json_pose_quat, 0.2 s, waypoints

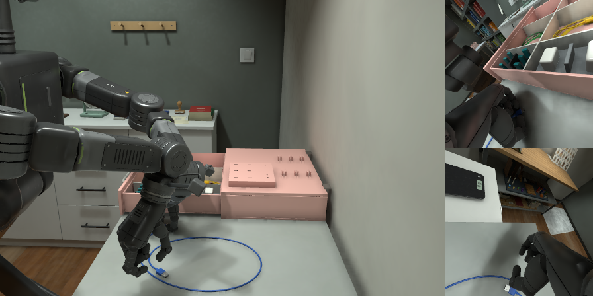R 425 -306 865, 14 16 -98, -65 -73 -21, 12, tips 18 28 107, 18 66 108, 7 43 74, -10 41 66, -21 39 60. L 394 -39 795, -1 2 -100, 80 -60 -2, 7, tips 18 -31 106, 18 -63 107, 6 -43 74, -10 -41 66, -22 -39 60. Base. Camera 594 -952 1324, -4 95 -31, 100 5 0
{"right": {"position": [0.425, -0.306, 0.865], "rotation": [0.098, -0.930, 0.353, -0.038], "gripper": 0.012, "thumb": [0.018, 0.028, 0.107], "index": [0.018, 0.066, 0.108], "middle": [0.007, 0.043, 0.074], "ring": [-0.010, 0.041, 0.066], "little": [-0.021, 0.039, 0.060]}, "left": {"position": [0.394, -0.039, 0.795], "rotation": [0.012, -0.893, -0.449, -0.002], "gripper": 0.007, "thumb": [0.018, -0.031, 0.106], "index": [0.018, -0.063, 0.107], "middle": [0.006, -0.043, 0.074], "ring": [-0.010, -0.041, 0.066], "little": [-0.022, -0.039, 0.060]}, "base": [0.000, 0.000, 0.000]}

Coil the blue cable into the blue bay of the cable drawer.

{"right": {"index": [0.017, 0.067, 0.108], "middle": [0.007, 0.044, 0.074]}, "left": {"position": [0.393, -0.039, 0.792], "rotation": [0.011, -0.893, -0.449, -0.001], "gripper": 0.000, "thumb": [0.018, -0.036, 0.107], "index": [0.018, -0.058, 0.108], "middle": [0.006, -0.044, 0.074], "ring": [-0.010, -0.040, 0.066], "little": [-0.021, -0.039, 0.060]}}
